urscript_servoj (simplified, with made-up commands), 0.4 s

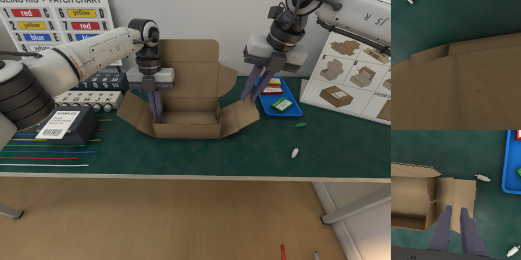R joints 97 40 -86 86 -85 87 -124, 552 -187 930, 14 15 -98, -15 -98 -17, 16. L joints 88 7 -89 42 -86 97 -148, 574 104 834, -16 1 -99, -7 -100 0, 2. Torso joints 277. Base. Head -3 49. Camera 147 -4 1244, 66 -3 -75, -5 -100 0
right: servoj([1.6948, 0.7007, -1.4984, 1.5036, -1.4870, 1.5241, -2.1698])
right: rq_move(223)
left: servoj([1.5437, 0.1216, -1.5592, 0.7378, -1.5067, 1.6958, -2.5891])
left: rq_move(251)
set_torso([0.277])
set_base([0.000, 0.000, 0.0000])
set_head([-0.0505, 0.8488])

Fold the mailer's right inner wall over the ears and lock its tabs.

right: servoj([1.6406, 0.9063, -1.4795, 1.5868, -1.5011, 1.4515, -2.2459])
left: servoj([1.5361, 0.1172, -1.5614, 0.7275, -1.5082, 1.6905, -2.5951])
left: rq_move(255)
set_base([0.000, 0.000, 0.0001])
